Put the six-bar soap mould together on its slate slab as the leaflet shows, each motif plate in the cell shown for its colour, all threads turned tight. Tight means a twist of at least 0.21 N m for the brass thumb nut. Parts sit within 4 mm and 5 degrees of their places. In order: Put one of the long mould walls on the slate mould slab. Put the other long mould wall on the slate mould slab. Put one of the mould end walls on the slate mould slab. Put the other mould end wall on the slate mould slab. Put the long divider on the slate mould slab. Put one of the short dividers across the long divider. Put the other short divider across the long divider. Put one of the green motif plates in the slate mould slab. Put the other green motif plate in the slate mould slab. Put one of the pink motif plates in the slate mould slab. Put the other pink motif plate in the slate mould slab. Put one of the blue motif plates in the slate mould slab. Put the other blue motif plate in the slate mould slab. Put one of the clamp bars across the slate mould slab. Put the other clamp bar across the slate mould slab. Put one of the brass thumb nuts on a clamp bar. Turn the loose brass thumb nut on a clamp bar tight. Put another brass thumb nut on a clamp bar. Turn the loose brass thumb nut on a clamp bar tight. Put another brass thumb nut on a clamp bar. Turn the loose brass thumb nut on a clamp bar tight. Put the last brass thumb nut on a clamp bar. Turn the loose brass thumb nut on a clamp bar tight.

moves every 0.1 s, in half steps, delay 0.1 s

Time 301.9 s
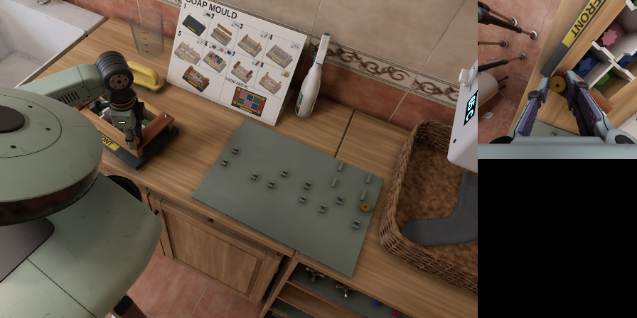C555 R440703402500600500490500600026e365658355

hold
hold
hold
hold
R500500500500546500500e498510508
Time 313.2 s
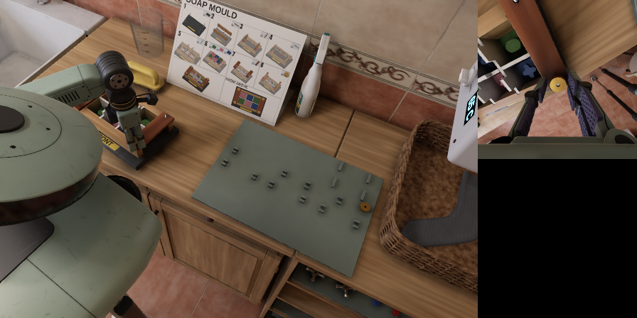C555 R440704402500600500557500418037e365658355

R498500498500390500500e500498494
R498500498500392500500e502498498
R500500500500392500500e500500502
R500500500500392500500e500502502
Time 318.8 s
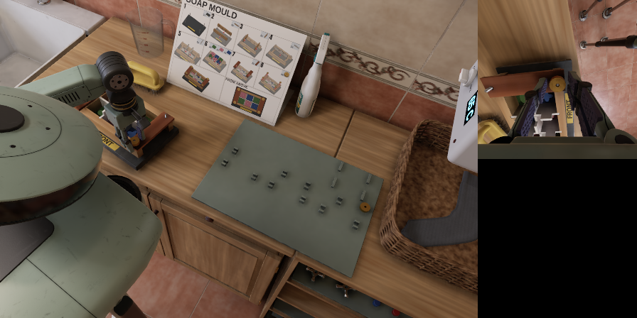C555 R440704402500600500441500419037e365659355

R500500500500392500500e500498498
R498500500500392500500e500502500
R498500500500392500500e500504502
R498500500500390500500e500502500
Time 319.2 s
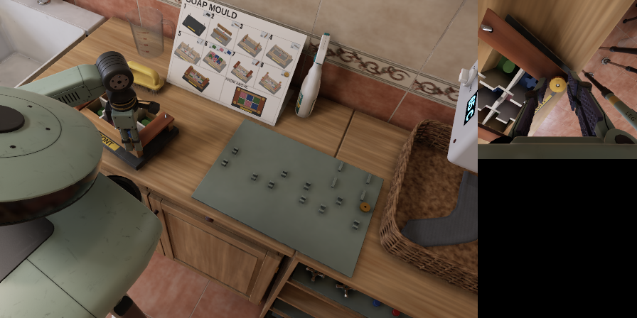C555 R440704402500600500519500402037e365659355

R500500500500392500500e500504504
R500500500500392500500e502498500
R500500500500390500500e502494496
R498500498500390500500e502498498
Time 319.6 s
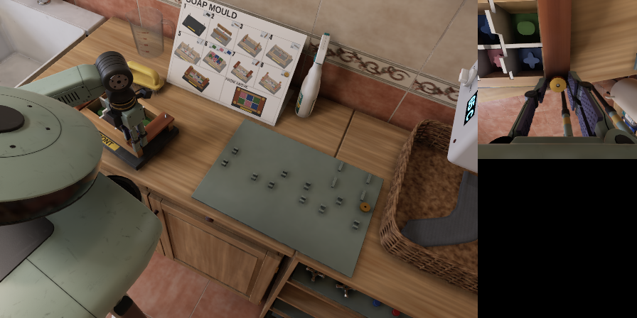C555 R440704402500600500585500447037e364659355

R500500498500390500500e498508504
R500500500500390500500e500506504
R500500500500390500500e502494496
R500500498500390500500e500498498
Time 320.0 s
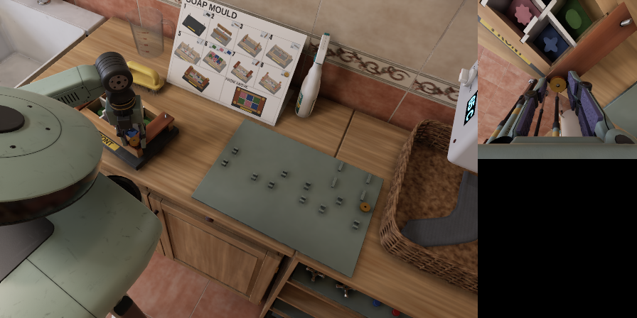C555 R440704402500600500596500526037e364660355

R500500498500390500500e500500502
R500500500500392500500e500502502
R500500500500390500463e502492494
R502500500500392500500e502494498
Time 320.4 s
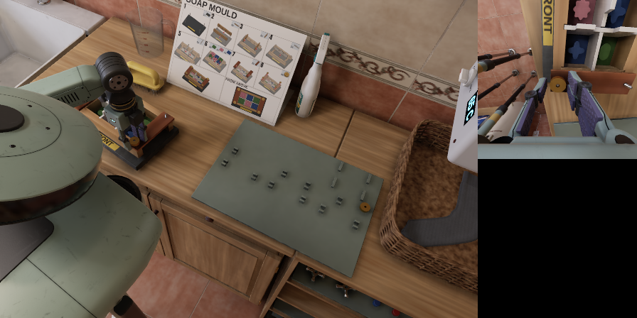C555 R440704402500600500555500584037e364659355

R500500500500398500500e500498500
R500500500500436500500
R500500500500476500500
R500500500500496500500
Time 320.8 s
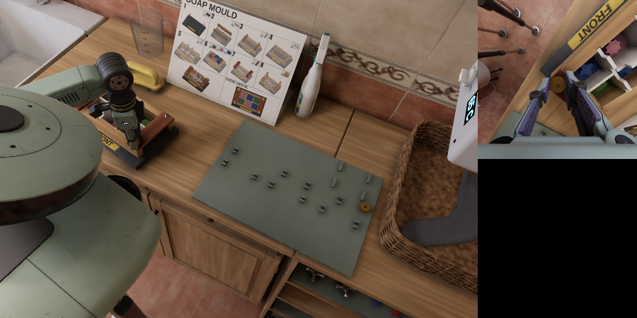C555 R440704402500600500483500599026e365658354

hold
hold
hold
R500500500500546500500
R500500500500592500500e491538526
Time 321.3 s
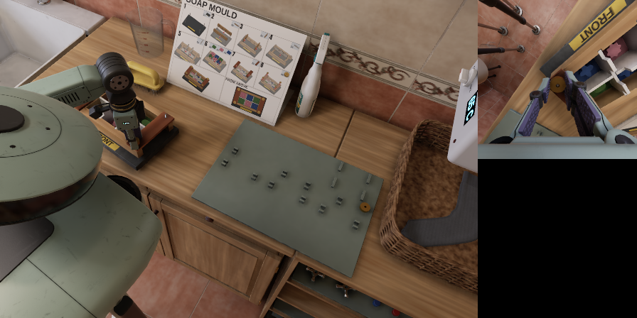C555 R440704402500600500482500598025e365657354

R500500500500612500500e493536524
R500500500498612500500e495524516
R500500500498610500500e500508508
R500500500500608500500e500502502
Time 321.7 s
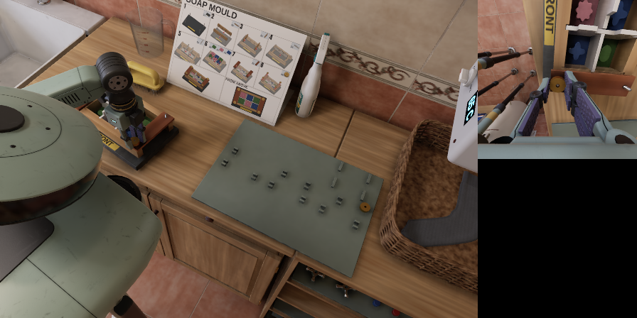C555 R440704402500600500560500580025e363664359

R500500500500610500500e500496496
R500500500500612500500e502498500
R500500500500612500500e500506504
R500500500500612500500e502502504
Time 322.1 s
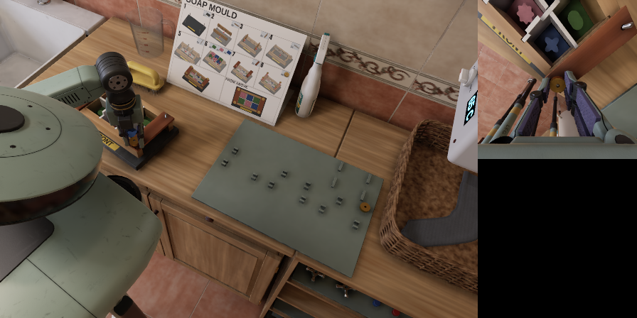C555 R440704402500600500600500509025e363664359

R500500500500608500500e504492498
R500500500500606500500e502494498
R500500500500590500500e500500500
R500500500500570502500e500508510
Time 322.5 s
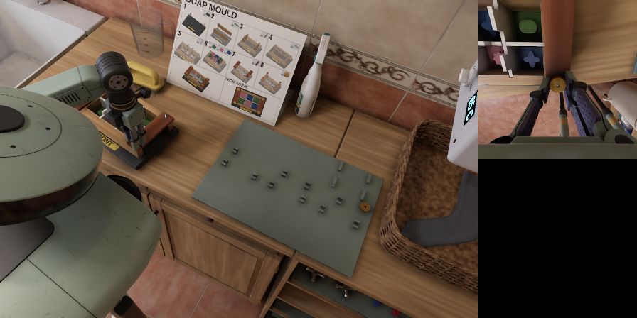C555 R440704402500600500582500442025e363664359

R500500500500558502500e500500502
R498500500500556500500e500500500
R498498500500556500500e500504504
R498498500500554500500e502498500
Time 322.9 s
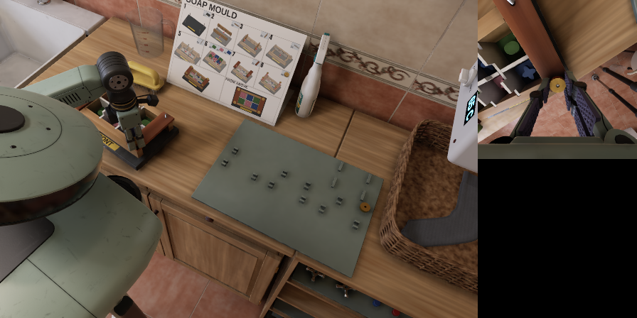C555 R440704402500600500541500409025e364665360

R500498500500556500500e502494498
R498498500500556500500e502490494
R498498500500554500500
R498498500500556502500e500500502
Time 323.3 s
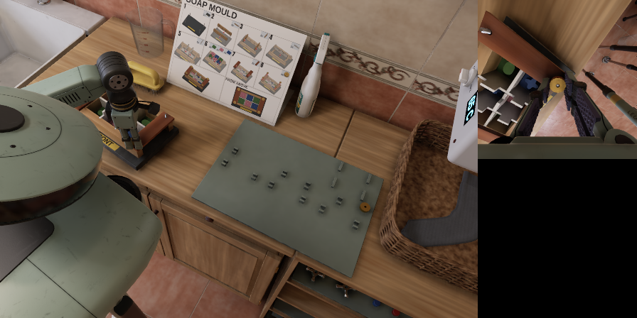C555 R440704402501600500500500400025e364664359

R498498500500556502500e502492498
R498498500500554500500
R498498500500540500500e498510506
R498498500502526500500e502494496
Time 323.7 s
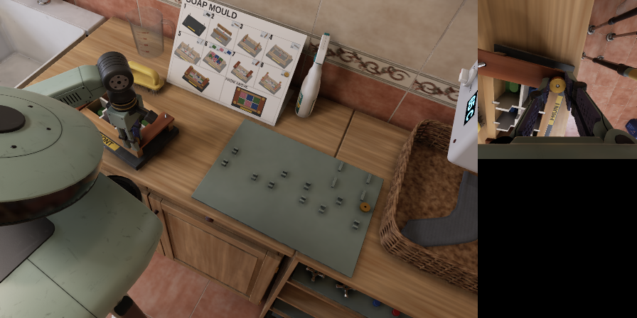C555 R440704402501600499462500408025e363666360

R498498502502520502500e502486492
R498498502502520502500e502490494
R498498502500520500500
R500500500500496500500
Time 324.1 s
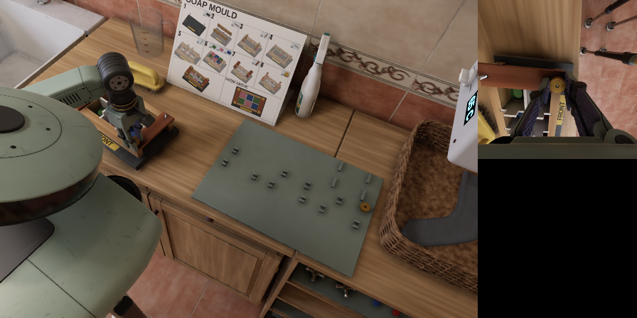C555 R440704402500600500449500414025e364664359

hold
hold
hold
hold
R500500500500498500513
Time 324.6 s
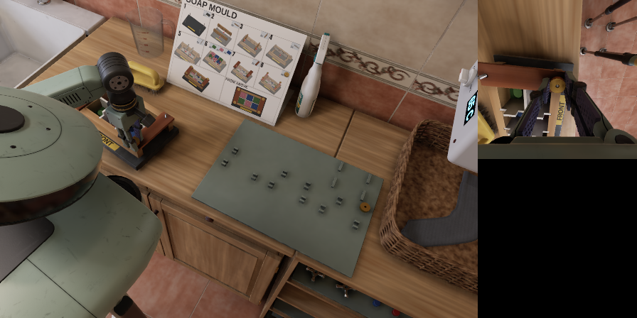C555 R440704402500600500451500413025e364664359

hold
hold
hold
hold
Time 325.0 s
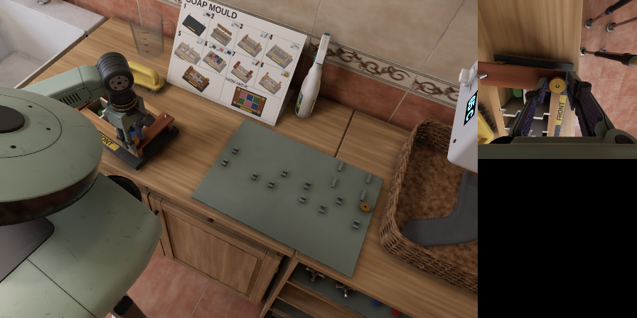C555 R440704402500600500451500413038e364664359

hold
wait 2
R500480500
R506462500500500500497
R538460493500504500497
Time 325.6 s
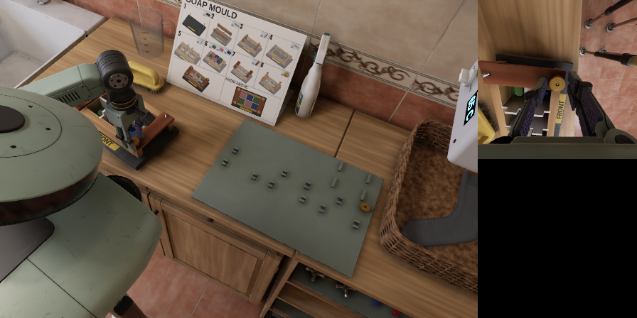C555 R441701402500600500452500412038e364663359

R576470484500508500500
R601486479500510500500e551474590
R613498474500514500500e566494618
R619504474500516500500e582494619
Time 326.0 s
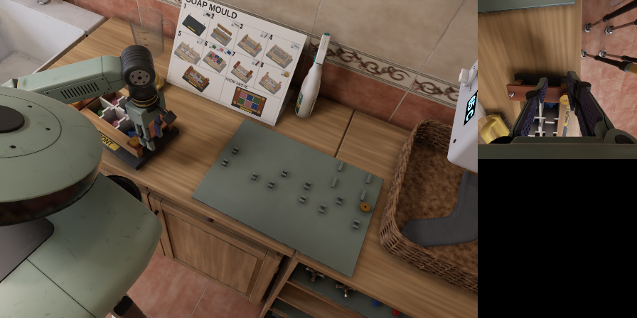C555 R458696398500600500446500416035e372656371

R623506472500514498500e600498619
R625506472500514498500e609486603
R623508474498516498500e619486590
R619508474500514498500e625498582
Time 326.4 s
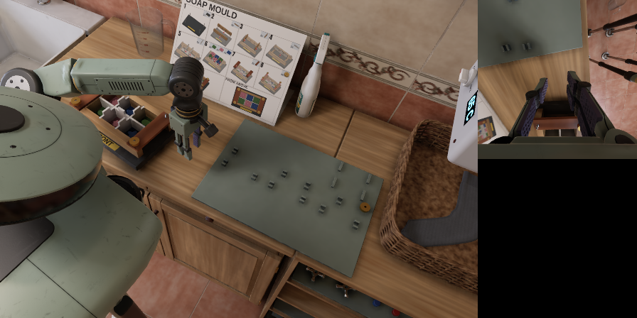C555 R484697392499600500437499422035e393654395

R623506474500514498500e637514580
R623506474500516498500e636508560
R621508474500516498500e633500540
R619508474502514498500e635514532
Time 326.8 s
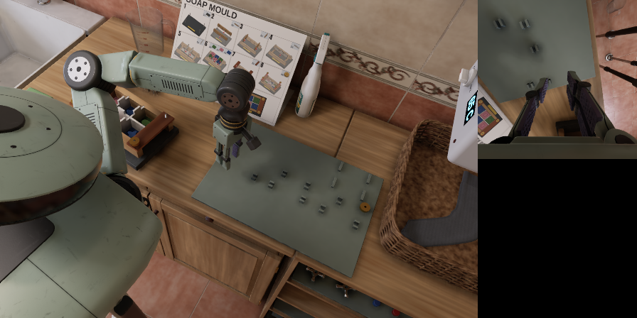C555 R510698386499600500428499430035e422654411

R623508474500514498500e637516522
R625508474500514498500e630506504
R623506474502516498500
R623508474502516496500
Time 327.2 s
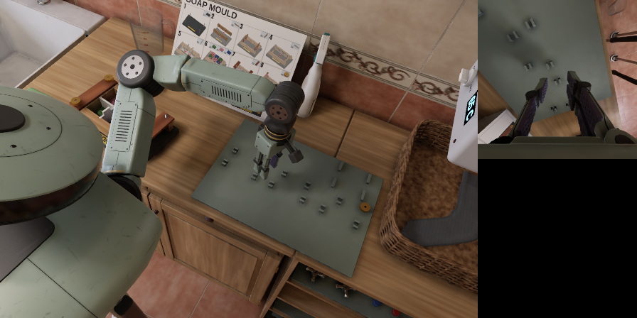C555 R537700380499600500421499438035e452655415

R623508474500514496500
R623508474500514498500
R623510476502516498500
R619518476502516498500
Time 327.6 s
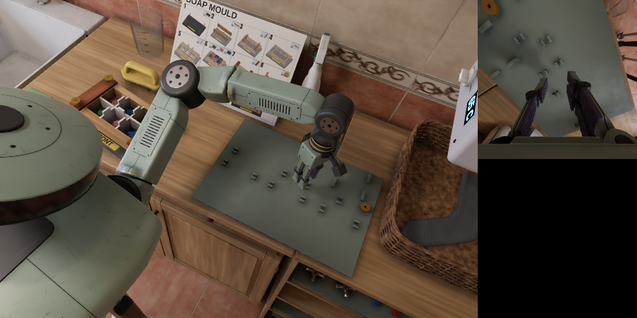C555 R563701374499600499415499447035e478656408

R619524476500514498500
R617530478500514496500
R617534478502516496500
R603532481502514498500
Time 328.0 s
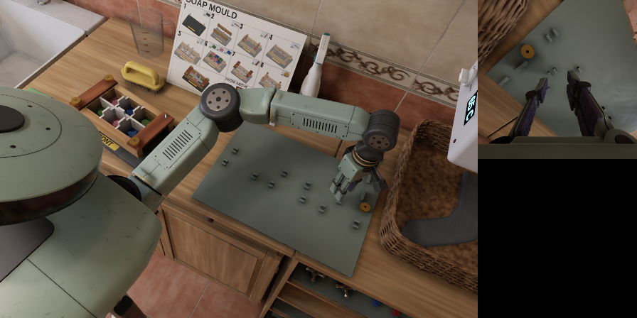C555 R589706368499600499410499457035e502661396

R588528483502510498500e566520428
R560528490502506496500e542512451
R532526497502504496500
R514522504
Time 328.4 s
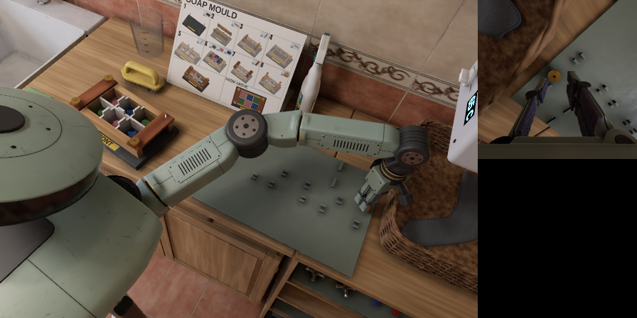C555 R605712364499600500407499464035e517665380

R504514504
R500508502
hold
hold
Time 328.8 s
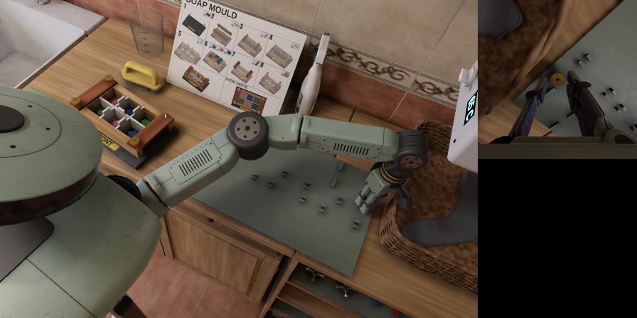C555 R606715365500600500407500464035e518667380

hold
R500512500
R500522498
R500524500
R500518500
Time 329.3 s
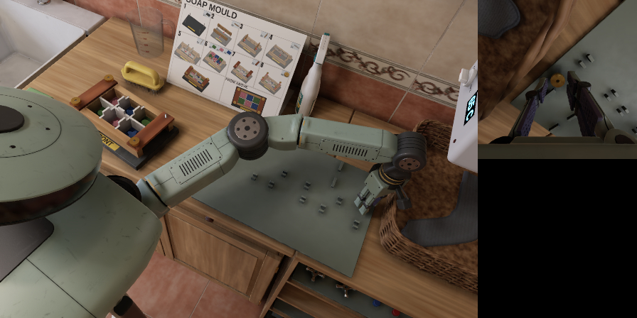C555 R606717365500600500407500464035e518668381

R500512500
R500508500
hold
R498502500
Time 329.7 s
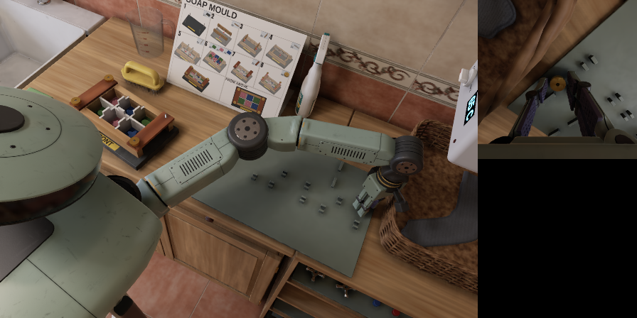C555 R606720365500600500407500464035e518669382

R498500500500502500465
R500500500
hold
hold
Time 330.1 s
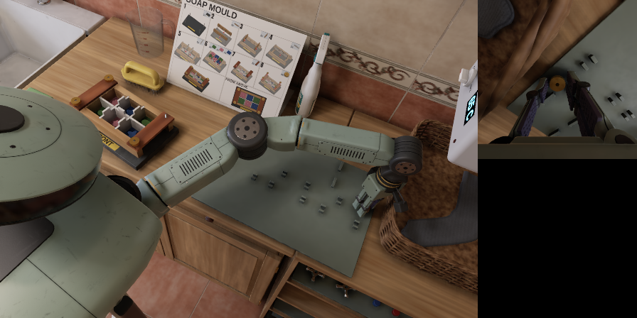C555 R606720365500600500406500465031e517670382

hold
hold
hold
hold
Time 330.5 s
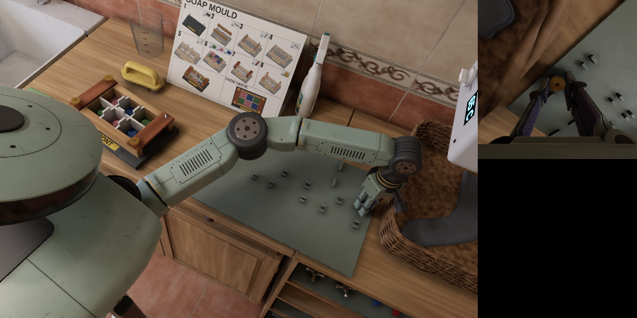C555 R606720365500600500406500465025e517670382

R492484504500496500500
R480468509500490500500
R459460517500470500500
R439460528500446500500
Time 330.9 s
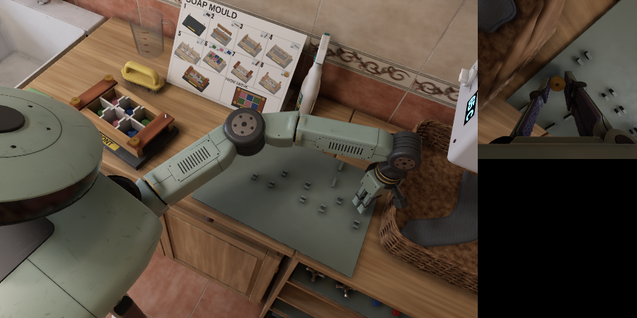C555 R603716366500600500409500459025e516668383

R423460535498430500500
R419462535498426502500
R415462537498424502500
R413462537498424502500e424476548
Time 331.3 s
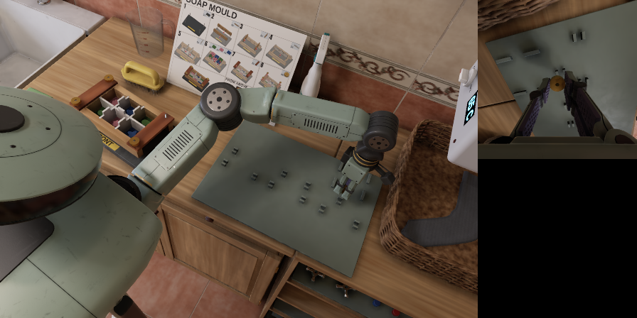C555 R586708373501600500441501420025e501659395

R413468537498424502500e423488547
R413478539498424502500e423500547
R411486539500422502500e417498541
R409490541500422502500e411492535
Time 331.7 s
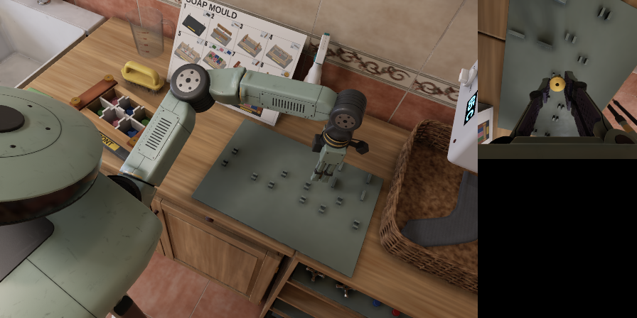C555 R567702381501600500494500400025e484656406

R409492539498424502500e413504533
R407492539498424502500e409502527
R409496541498424502500e407492517
R407494541500422502500e409506517
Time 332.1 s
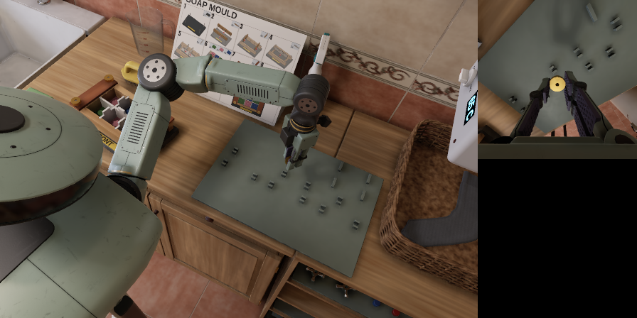C555 R547700390501600500549500413025e464655413

R407494539500424502500e408510513
R409494541498424502500
R409494541498422502500
R409494539500424502500e401486483
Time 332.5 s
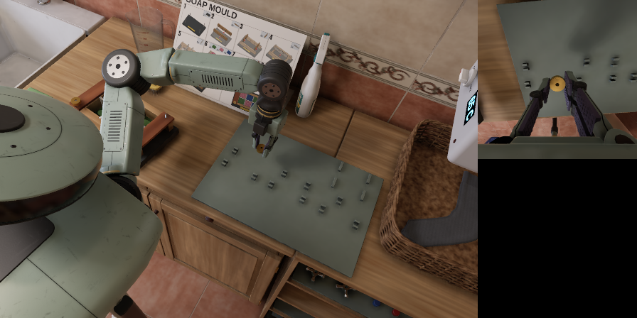C555 R528699399501600500589500454025e443655415

R409494539500424500500e408512489
R409494539498424500500e409516485
R409494541498424502500
R409494539500424502500
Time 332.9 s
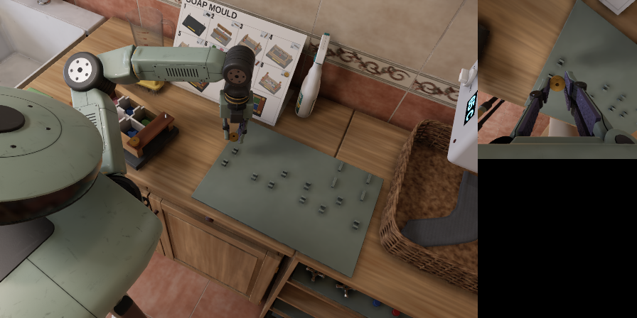C555 R508698407501600500600499510025e421656412

R409494539500424502500
R409494539500426502500
R407494541500424502500e424500452
R409494539500424500500e433522464
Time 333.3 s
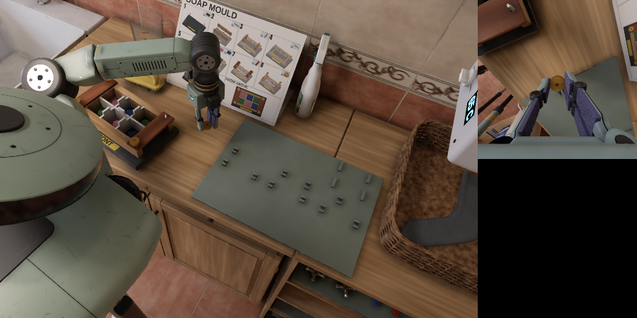C555 R490697415500600500583500556025e402652401

R411496541500424500500e439516460
R411496539500426502500e447508458
R419494535500434502500e455504459
R433498528500446500500e465510469
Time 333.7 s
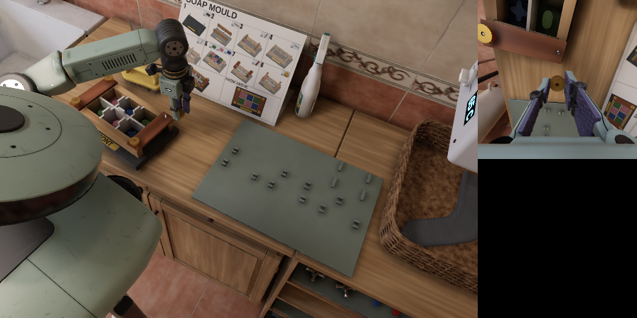C555 R468695424500600500532500595025e388655392

R453508522500462502500e477502475
R472514513500480502500e485498482
R488514504500494500500e494498492
R496510502500498500500e496502496
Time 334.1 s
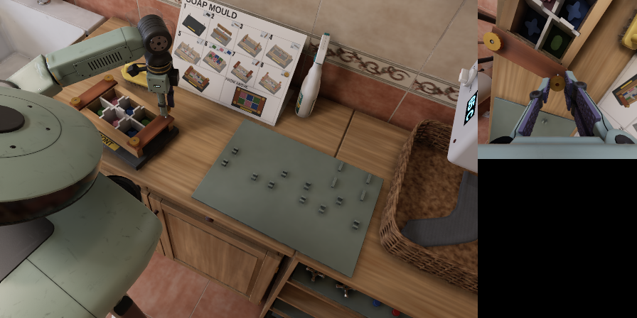C555 R459697428500600500509500600025e382656386

R500508500
R502504500
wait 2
R500502500
R500506500
